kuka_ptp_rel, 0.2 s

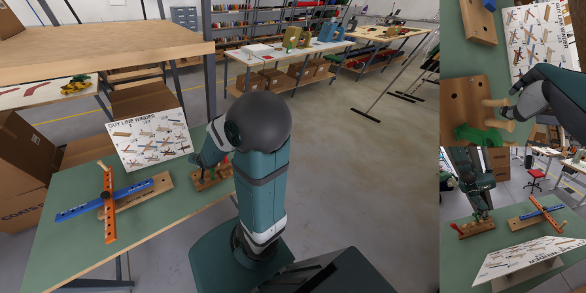R joints -5 9 144 -17 -37, 476 31 117, 23 -34 -91, 83 56 0, 17, tips 15 24 124, 15 69 125, 6 44 74. Torso joints 651. Base. Head -25 47. Camera 12 139 753, 62 -29 -73, -43 -90 0

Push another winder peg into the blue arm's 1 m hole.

PTP_REL {A1 0.37, A2 2.83, A3 -0.87, A4 -1.99, A5 -0.10}
